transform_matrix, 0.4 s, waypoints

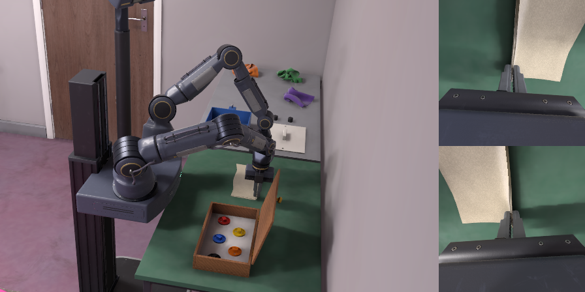R 483 123 801, -1 0 -100, 100 5 -1, 3. L 473 345 804, 0 0 -100, -100 -5 0, 4. Base. Camera 558 -1640 1968, -12 87 -48, 98 17 7
right matrix: -0.049 0.999 -0.010 0.483 0.999 0.049 0.002 0.123 0.003 -0.010 -1.000 0.801; gripper: 0.003
left matrix: 0.048 -0.999 0.000 0.473 -0.999 -0.048 -0.003 0.345 0.003 0.000 -1.000 0.804; gripper: 0.004
base: 0.000 0.000 0.000

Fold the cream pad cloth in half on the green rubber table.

right matrix: -0.050 0.999 -0.007 0.499 0.999 0.050 0.001 0.124 0.001 -0.007 -1.000 0.798; gripper: 0.043
left matrix: 0.048 -0.999 0.006 0.489 -0.999 -0.048 0.000 0.345 0.000 -0.006 -1.000 0.800; gripper: 0.046
